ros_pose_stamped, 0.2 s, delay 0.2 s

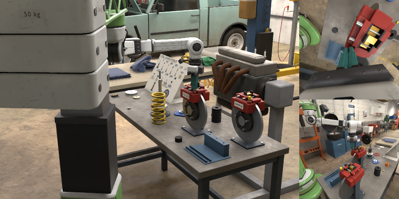R 743 -365 1050, 0 0 -100, 93 -38 0, 6. Base. Camera -1291 -351 1665, 94 11 -32, 11 -99 -2
pose: {position: {x: 0.7433, y: -0.3650, z: 1.0504}, orientation: {x: 0.830, y: 0.558, z: -0.001, w: 0.000}}
gripper: {position: 0.0055}
base: {forward: 0.0000, left: 0.0000, turn_left: 0.000}

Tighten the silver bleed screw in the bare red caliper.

pose: {position: {x: 0.7435, y: -0.3650, z: 1.0499}, orientation: {x: 0.993, y: 0.115, z: -0.002, w: 0.001}}
gripper: {position: 0.0000}
